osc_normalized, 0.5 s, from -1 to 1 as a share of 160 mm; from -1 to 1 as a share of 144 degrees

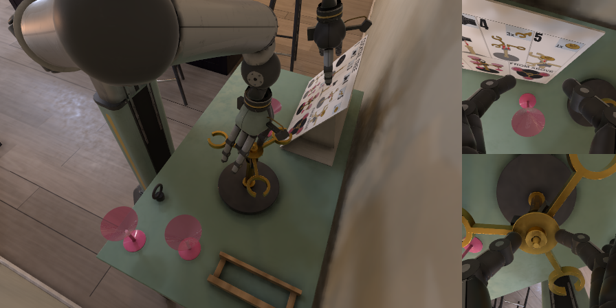R 423 -83 219, 3 -3 -100, -32 -95 2, 35, tips 0 -28 145, 23 89 140, 0 25 146, -23 79 144. L 519 202 303, 30 -2 -95, 21 -97 9, 50, tips 0 35 145, 23 -99 132, 0 -33 146, -23 -102 129. Base. Camera 570 -487 761, -28 53 -80, 88 48 1

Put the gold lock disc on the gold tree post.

[-0.003, -0.001, -0.015, 0.000, 0.000, 0.000, 0.22, 0.000, -0.073, 0.015, 0.000, 0.065, -0.056, 0.000, 0.115, 0.022, 0.000, 0.107, -0.073, 0.000, 0.000, 0.000, 0.000, 0.000, 0.000, 0.21, 0.000, 0.000, 0.000, 0.000, 0.000, 0.000, 0.000, 0.000, 0.000, 0.000, 0.000, 0.000, 0.000, 0.000, 0.000]
